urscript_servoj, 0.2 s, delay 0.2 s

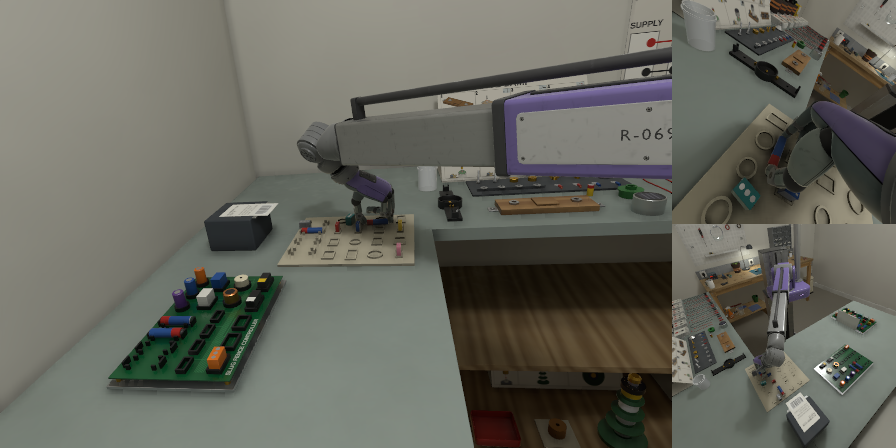R joints 26 84 283 -32 -106 139, 643 -406 23, 5 -17 -98, -96 -28 0, 26, tips 15 16 122, 15 77 123, 7 36 86, -9 31 78, -18 32 70. Torso joints 649. Base. Camera 380 432 376, 37 -85 -38, -93 -36 -10
servoj([0.4454, 1.4656, 0.283, -0.5512, -1.8415, 2.4276])
rq_move(185)
set_thumb([0.015, 0.016, 0.122])
set_index([0.015, 0.077, 0.123])
set_middle([0.007, 0.036, 0.086])
set_ring([-0.009, 0.031, 0.078])
set_little([-0.018, 0.032, 0.070])
set_torso([0.649])
set_base([0.000, 0.000, 0.0000])

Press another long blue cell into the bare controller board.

servoj([0.4412, 1.4846, 0.280, -0.5572, -1.8535, 2.4090])
rq_move(232)
set_thumb([0.016, 0.037, 0.117])
set_index([0.017, 0.056, 0.120])
set_middle([0.007, 0.033, 0.079])
set_ring([-0.009, 0.030, 0.071])
set_little([-0.016, 0.031, 0.063])
set_base([0.000, 0.000, -0.0001])
